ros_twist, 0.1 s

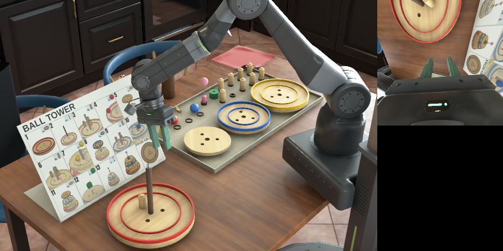R 268 499 139, -29 -6 -95, 85 44 -29, 36. Base. Camera -1066 1063 1152, 75 -37 -55, -44 -90 -1

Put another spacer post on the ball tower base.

twist: {linear: {x: 0.169, y: -0.174, z: 0.006}, angular: {x: -0.42, y: -0.25, z: -1.29}}
gripper: {position: 0.036}
cmd_vel: {linear: {x: 0.000, y: 0.000}, angular: {z: 0.00}}
